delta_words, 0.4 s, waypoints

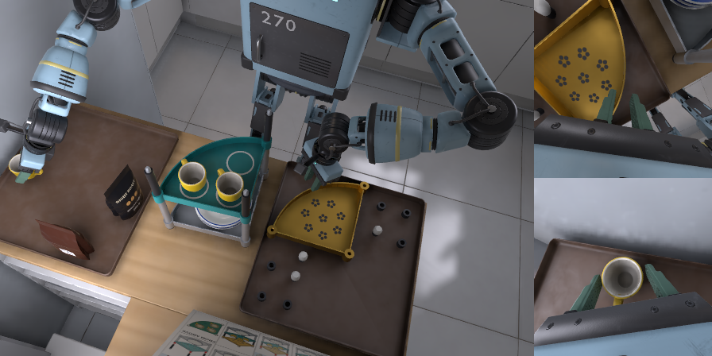R -601 1013 565, -61 79 -7, -12 0 99, 76. L 171 990 525, -11 99 -7, -45 2 89, 26. Base. Camera 1931, 4 88 47, 100 -5 0

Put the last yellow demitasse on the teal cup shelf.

R left 3 down 3 near 1 tipaway 0 close 40 L right 0 B500500500
